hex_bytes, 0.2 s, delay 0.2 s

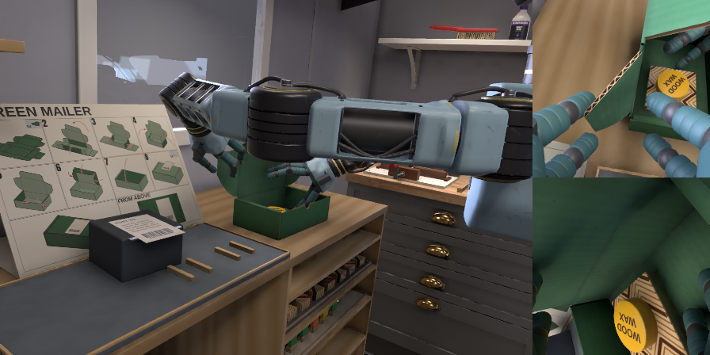R 68 272 1032, -82 57 4, 57 81 13, 112, tips 18 -66 131, 19 66 131, -19 60 134, -19 -66 131. L -77 189 937, 33 68 65, 89 1 -46, 37, tips 19 26 131, 19 -27 131, -19 -26 131, -19 26 131. Base. Camera 1226, 2 22 97, 100 -8 0

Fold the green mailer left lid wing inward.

8008008008008008000008008008008008008008007F180E80080080081B8B4826A4D7FA5C0AD1800800800800800800800800800800800800800800800
